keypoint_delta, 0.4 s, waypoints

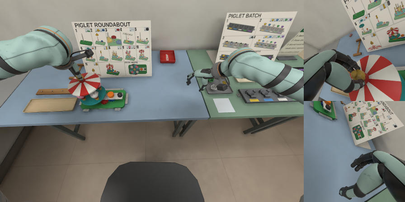R 203 395 339, 0 100 -1, -70 0 71, 51, tips 13 8 105, 20 71 105, 5 71 106. L -311 329 338, 0 100 -1, 69 -1 -73, 20, tips 13 -24 104, 20 -56 105, 5 -56 105. Base. Head 1 46. Camera 517, 0 84 54, 100 0 0

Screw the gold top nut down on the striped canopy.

R501500500501500497495500503t499500500i500500500m500500500 L500501498470500504530500497t501489497i499507498m500505498 B500500500
